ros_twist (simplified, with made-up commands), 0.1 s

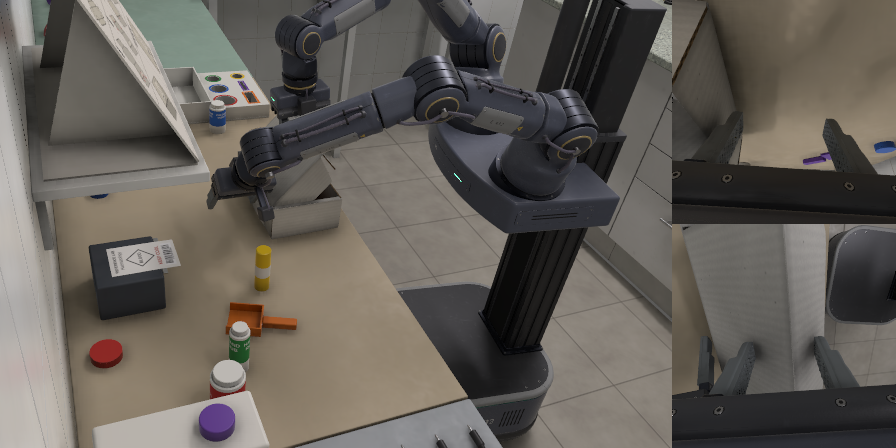R 549 41 162, -11 -2 -99, -98 -17 11, 58. L 698 97 61, 15 -55 -82, 98 20 5, 79. Base. Camera 850 1195 826, -27 -76 -59, -96 25 11

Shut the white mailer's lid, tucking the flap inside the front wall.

right_twist: {linear: {x: 0.009, y: -0.001, z: -0.048}, angular: {x: 0.02, y: -0.08, z: -0.06}}
right_gripper: {position: 0.057}
left_twist: {linear: {x: -0.022, y: -0.002, z: 0.000}, angular: {x: -0.03, y: 0.03, z: -0.04}}
left_gripper: {position: 0.079}
cmd_vel: {linear: {x: 0.000, y: 0.000}, angular: {z: 0.00}}
